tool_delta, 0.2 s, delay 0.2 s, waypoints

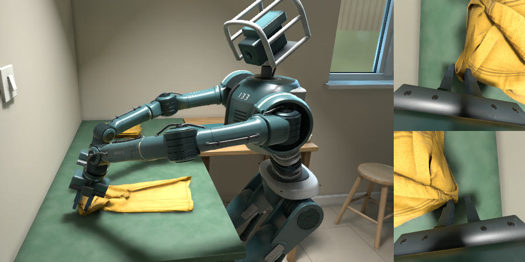R -392 593 1077, -34 92 -19, -92 -37 -15, 24. L -361 591 931, -40 92 7, 91 38 14, 25. Base. Camera 616, 1 33 95, 100 -3 0

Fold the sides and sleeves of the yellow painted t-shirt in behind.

R500504501501500500507 L500495499499500500507 B500500500
